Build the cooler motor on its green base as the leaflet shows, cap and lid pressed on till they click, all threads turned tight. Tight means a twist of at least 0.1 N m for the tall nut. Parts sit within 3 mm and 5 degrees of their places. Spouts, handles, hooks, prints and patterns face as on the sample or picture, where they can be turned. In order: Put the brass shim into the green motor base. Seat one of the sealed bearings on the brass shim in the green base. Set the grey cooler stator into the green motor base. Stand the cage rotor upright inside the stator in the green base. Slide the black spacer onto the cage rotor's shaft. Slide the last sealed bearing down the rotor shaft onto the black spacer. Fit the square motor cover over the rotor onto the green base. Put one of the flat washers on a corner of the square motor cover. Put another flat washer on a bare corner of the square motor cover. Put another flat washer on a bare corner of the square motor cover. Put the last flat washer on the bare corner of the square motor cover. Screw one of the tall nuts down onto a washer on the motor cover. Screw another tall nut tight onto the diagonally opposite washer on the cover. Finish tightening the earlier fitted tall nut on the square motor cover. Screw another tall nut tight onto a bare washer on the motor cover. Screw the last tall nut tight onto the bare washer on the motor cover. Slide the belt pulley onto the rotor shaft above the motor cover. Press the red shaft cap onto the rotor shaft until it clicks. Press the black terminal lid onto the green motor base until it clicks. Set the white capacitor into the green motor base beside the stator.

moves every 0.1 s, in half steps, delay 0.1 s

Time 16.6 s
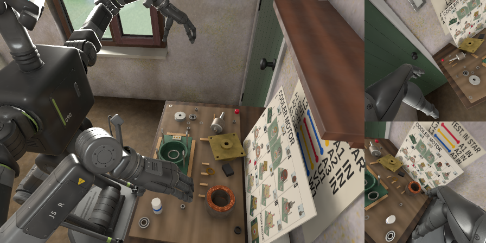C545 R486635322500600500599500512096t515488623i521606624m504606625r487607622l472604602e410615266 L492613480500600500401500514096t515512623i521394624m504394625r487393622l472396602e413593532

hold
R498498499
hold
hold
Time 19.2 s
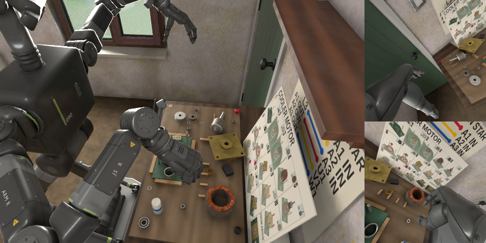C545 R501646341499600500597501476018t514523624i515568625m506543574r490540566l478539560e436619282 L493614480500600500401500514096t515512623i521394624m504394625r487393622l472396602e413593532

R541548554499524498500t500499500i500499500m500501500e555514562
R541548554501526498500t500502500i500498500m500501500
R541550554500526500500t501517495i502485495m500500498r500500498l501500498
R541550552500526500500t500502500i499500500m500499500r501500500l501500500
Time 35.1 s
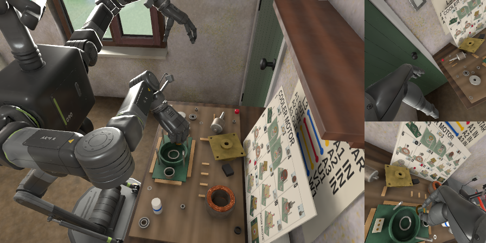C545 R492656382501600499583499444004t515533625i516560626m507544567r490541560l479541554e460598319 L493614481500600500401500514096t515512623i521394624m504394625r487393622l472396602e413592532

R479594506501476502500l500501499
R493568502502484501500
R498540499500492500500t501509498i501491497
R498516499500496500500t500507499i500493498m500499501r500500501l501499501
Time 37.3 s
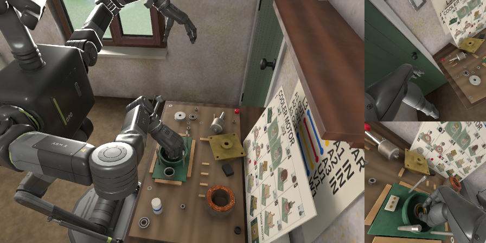C545 R487679386500600500592500461006t515532624i516561625m507544570r490540564l478540557e461609319 L493614481500600500401500514096t515512623i521394624m504394625r487393622l472396602e413592532

R498496499i499504500m499500502r500500501
R498482499i499504501m499500502
R499466498i499504501m500500502e499476498
R499456498i500501501m500500502e497466495
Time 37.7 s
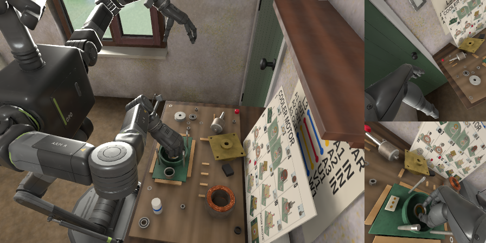C545 R486678386500600500592500461010t515530625i515565625m506544572r490540566l478540558e461609319 L493614481500600500401500514096t515512623i521394624m504394625r487393622l472396602e413592532

R499456498i500499500l501499501
R498470499
hold
Ri500499500
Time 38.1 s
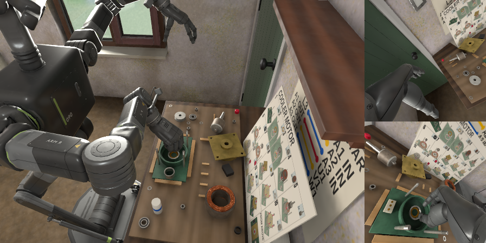C545 R486671386500600500592500461010t515530625i515565626m506544574r490540566l479540559e460604318 L493614481500600500401500514096t515512623i521394624m504394625r487393622l472396602e413592532

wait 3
L498500499
L499504504498498499500
L500508508496496501500e494516505
L499512510496496501500e494524507
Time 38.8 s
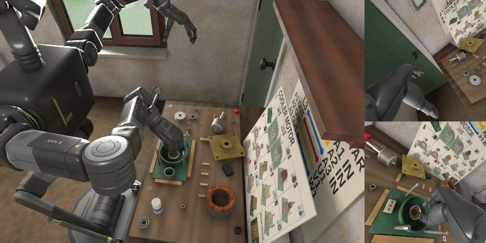C545 R486671386500600500592500461009t515530625i515564626m506544574r490540566l479539559e460604318 L493614481500600500401500514096t515512623i521394624m504394625r487393622l472396602e413594532

L499516510494496500500e494528507
L499524510493496502500e498538508
L502526507491496502500e502546507
L504532501491496502500e509552505
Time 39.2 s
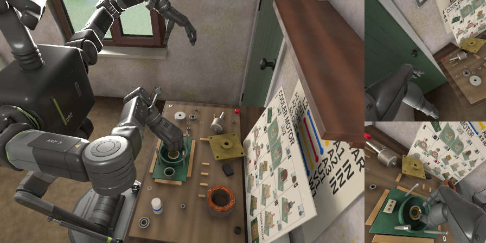C545 R486671386500600500592500461009t515530625i515564626m506544574r490540566l479539559e460603318 L493617483500600496401500511096t515512623i521394624m504394625r487393622l472396602e412599534

L507534492491498502500e514548502
L509534482491502502500e521548498
Re502502501 L512536472493504502500e528550496
L515534463493506502500e538550492
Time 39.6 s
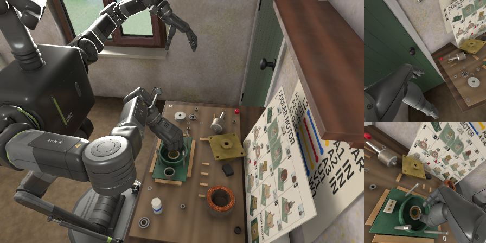C545 R486671386500600500592500461009t515530625i515564626m506544574r490540566l479539559e461604318 L494625482498599488400499510096t515512623i521394624m504394625r487393622l472396602e414608534

L519528451495510503500e545542490
L517526442498512501500e551534484
L517520436500514500500e554526480
L516514432501516498500e552518480
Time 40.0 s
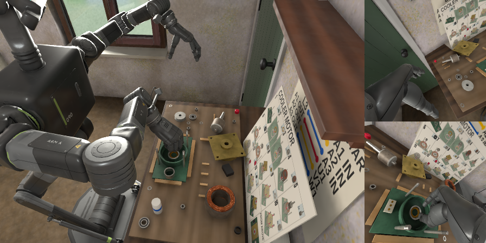C545 R486671386500600500592500461009t515530625i515564626m506544574r490540566l479539559e461604318 L497631475496599485401498515096t515512623i521394624m504394625r487393622l472396602e423618532

L514510431503516497500e552508478
L512506431507516496500e552500478
L509500434509516497500e553496476
L507496440509514496500e546490478
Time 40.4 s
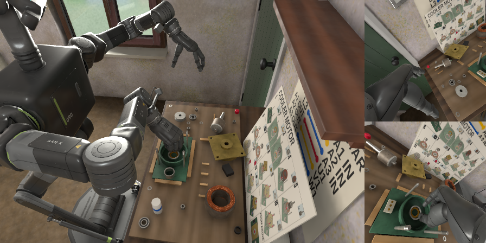C545 R486671386500600500592500461009t515530625i515564626m506544574r490540566l479539559e461604318 L500634462495599487403499525096t515512623i521394624m504394625r487393622l472396602e434620527

L506496445510512495500e539484480
L503494453510512495500e535482479
L501496463510510495500e528484483
L498496470507508496500e520486487
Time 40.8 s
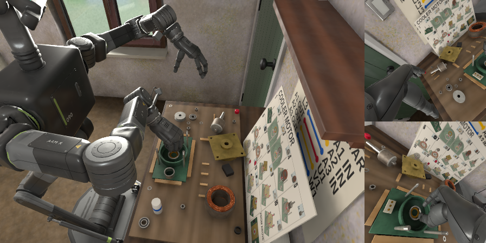C545 R487671386500600500592500461009t515530625i515564626m506544574r490540566l479539559e461604318 L503634450498600495406500535096t515512623i521394624m504394625r487393622l472396602e443617522

L499496477506506495500e516488488
L498494485e508490494
L498496493502502499500
hold
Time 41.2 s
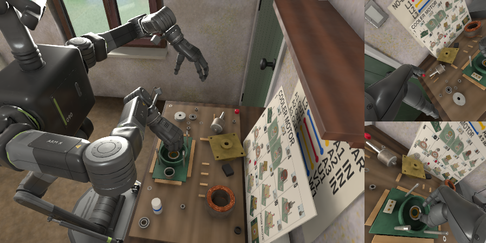C545 R487671386500600500592500461009t515530625i515564626m506544574r490540566l479539559e461604318 L503634446500600500408500539096t515512623i521394624m504394625r487393622l472396602e447615520

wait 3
L497496497
L495496496
hold
L497496497
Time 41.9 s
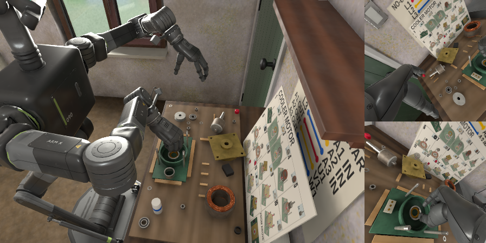C545 R487671386500600500592500461009t515530625i515564626m506544574r490540566l479539559e461604318 L503633445500600500408500540096t515512623i521394624m504394625r487393622l472396602e447615520

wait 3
Lr500504501
Li501500500m501500500r500524499l501512505
Li502500500m502500500r501558481l505543504
Lr502560455l507563481
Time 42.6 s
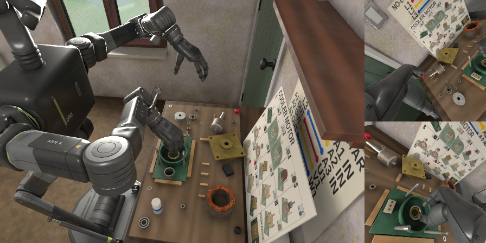C545 R487671386500600500592500461009t515530625i515564626m506544574r490540566l479539559e461604318 L503633445500600500408500540096t515512623i521394624m504394625r487400622l472398603e447614520

Li502500500r502539451l505551456
Lr502512466l503524457
Lr501501488
Ll500499491
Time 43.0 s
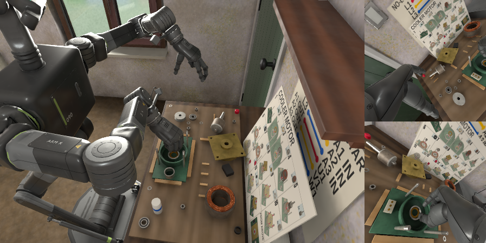C545 R487671386500600500592500461009t515530625i515564626m506544574r490540566l479539559e461604318 L503633445500600500408500540096t515512623i524395624m506394625r489460573l478463569e447615520

R499492498 L499500498t500497501i500507501m500504500r500500495l500499496
R499472496 L499506498500502500500t500491501i500512501m500509500
R503448488500496500500 L499516496500506500500t500489501i500514501m500512500
R512426472500492500500 L500532494500510500500t500488500i500512500m500512500
